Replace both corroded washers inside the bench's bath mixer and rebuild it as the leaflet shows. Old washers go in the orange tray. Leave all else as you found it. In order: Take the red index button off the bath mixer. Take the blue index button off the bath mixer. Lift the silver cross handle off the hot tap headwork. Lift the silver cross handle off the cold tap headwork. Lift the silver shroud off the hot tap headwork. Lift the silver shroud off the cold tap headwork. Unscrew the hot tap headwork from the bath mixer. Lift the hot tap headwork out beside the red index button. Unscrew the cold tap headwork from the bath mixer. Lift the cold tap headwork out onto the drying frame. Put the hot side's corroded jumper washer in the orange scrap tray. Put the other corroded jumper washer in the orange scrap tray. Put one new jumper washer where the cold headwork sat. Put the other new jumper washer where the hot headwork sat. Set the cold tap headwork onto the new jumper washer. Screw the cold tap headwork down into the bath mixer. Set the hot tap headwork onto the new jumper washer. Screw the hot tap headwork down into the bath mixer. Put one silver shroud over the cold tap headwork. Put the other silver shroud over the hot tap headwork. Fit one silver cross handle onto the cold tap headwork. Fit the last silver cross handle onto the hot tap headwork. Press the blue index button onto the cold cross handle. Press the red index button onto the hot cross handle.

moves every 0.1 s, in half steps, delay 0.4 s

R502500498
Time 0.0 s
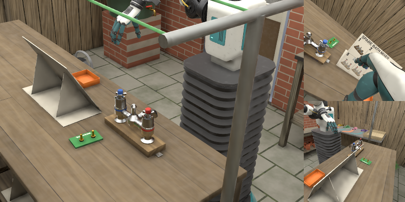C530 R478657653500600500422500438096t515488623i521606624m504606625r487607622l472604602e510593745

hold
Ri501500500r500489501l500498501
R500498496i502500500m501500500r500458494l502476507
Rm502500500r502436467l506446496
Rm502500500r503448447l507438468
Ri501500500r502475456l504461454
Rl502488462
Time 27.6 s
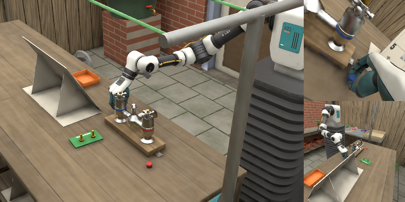C530 R470729626500600500422500438013t515532623i524561625m506559625r490543556l478542551e562681673

Rt500488500i500513500m500514500r500498504l500498504
Rt500491500i500510500m500512500r500499503l500499503
Rr500498507l501498506
Rr500500504
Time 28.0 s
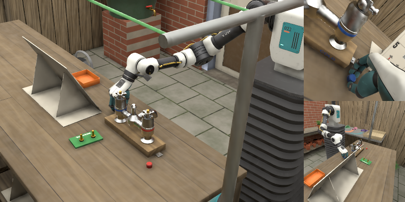C530 R470730626500600500422500438022t515528624i524565625m506564625r490543556l478542551e562681673

R500492500l500500503
R502476500m501500500r500500502l500500502
R502464498r500500502
R502474500l501499502
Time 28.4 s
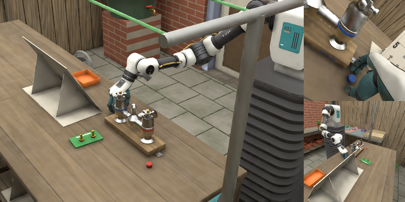C530 R470730626500600500422500438039t515520624i524574625m506574625r490541562l479539556e562681673

Rr500500502
hold
Rr500499501
hold
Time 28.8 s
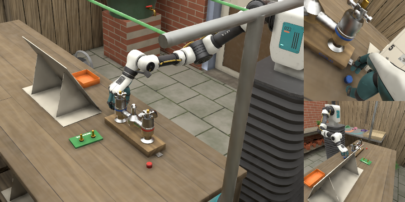C530 R470725626500600500422500438040t515520624i524574625m507574625r490541564l478539558e561680675

Rt500500501
Rt500498501i499503501m500498500
Rt500490502i497512502m499486492
Rt500480501i495522501m498476476
Rt500473499i493525499m499472460
Rt501477497i494520496m501484461
Rm501494475
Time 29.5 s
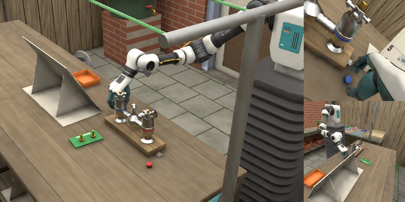C530 R470725626500600500422500438042t515517625i523578626m506570623r490540566l479539559e561680675

hold
Ri499501500m500500496
hold
hold
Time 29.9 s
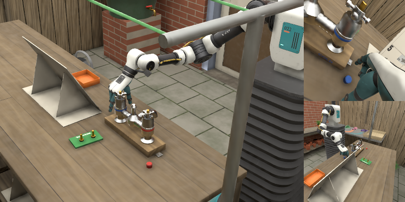C530 R470725626500600500422500438070t515489623i516605624m506544579r490540566l479539559e561680675

R502472498t500504501i500497501
R502442498t500518502i500488502
R504414496
R509404493t500514500i500486500
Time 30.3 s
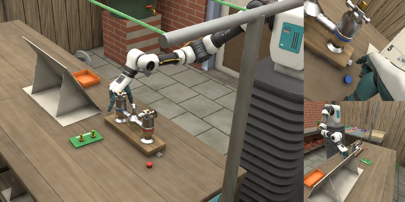C530 R470725626500600500422500438072t516487623i515606624m506544575r490540566l479539559e561680675

R518400484t500511500i500489500
R527402473500504500500t499512500i500489500
R541410461500518500500t500508500i500488500
R552420452500530500500t500505500i500489500
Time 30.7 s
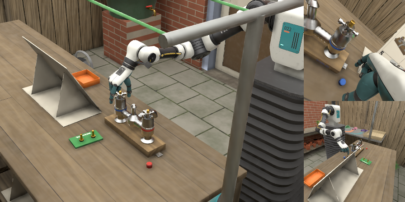C530 R471709625500600500422500438049t516505625i515593626m506544575r490540566l479539559e558674680

R561434441500534498500t500502500i500495500
R567442431500534498500t500502500i500496500
R566454421500534500500t500503500
R560466417502534500500t500499500i500499500
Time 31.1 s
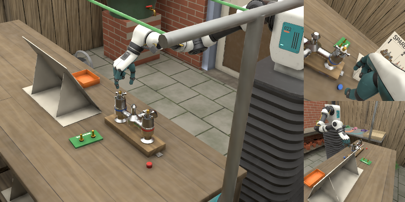C530 R480689617499600500413499450030t515515625i515576626m506544575r490540566l479539559e557673679

R549480407502534498500t500506499i500493499m500500499
R540494398500534498500t500502500i500499500m501500500
R531508391502532498500t500507499i500494499m500500499
R523518388502530498500t500499500i500503500m500500501
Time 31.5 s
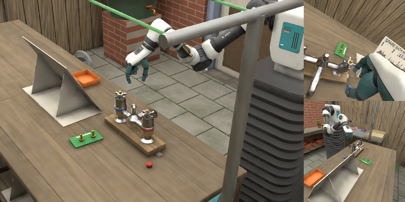C530 R493680601499600499404499473027t515517625i515575626m506544575r490540566l479539559e561685651

R519520391502528500500t500499500
R516520399502528502500
R514516419502522502500
R511512441500516500500
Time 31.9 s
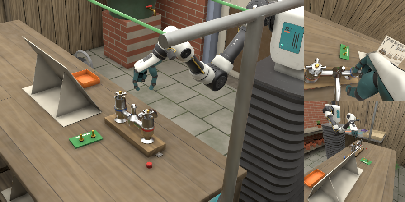C530 R498681582500600499400500493020t515522624i516571625m506544574r490540566l479539559e573685616

R506506468500510500500
R503502488
hold
hold
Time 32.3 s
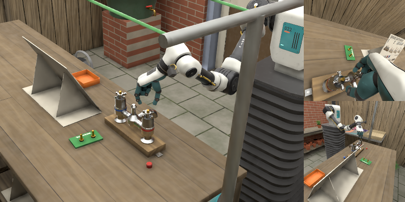C530 R500685565500600500400500510024t515520624i516574625m506544575r490540566l479539559e580679601

hold
hold
hold
hold
R502500502
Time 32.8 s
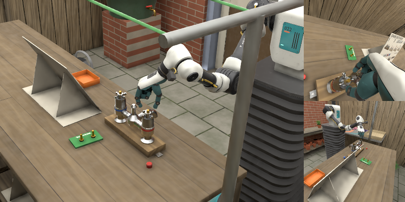C530 R500686563500600500401500512024t515520624i516574625m506544575r490540566l479539559e580679600

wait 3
R504518498
R504536498
R502544498
R502534500t500506500i500495500
R502522500t500512500i500489500
